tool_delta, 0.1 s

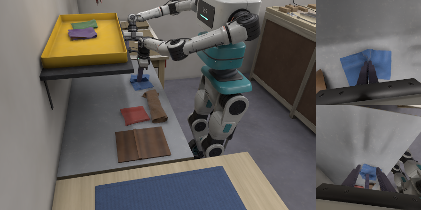R -149 669 1543, 6 82 -57, 98 7 20, 60. L -107 737 1364, -17 98 12, -20 -16 97, 4. Base. Camera 756, 1 56 83, 100 -1 0

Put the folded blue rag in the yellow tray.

R500500501 L500500501500500500496 B500500500
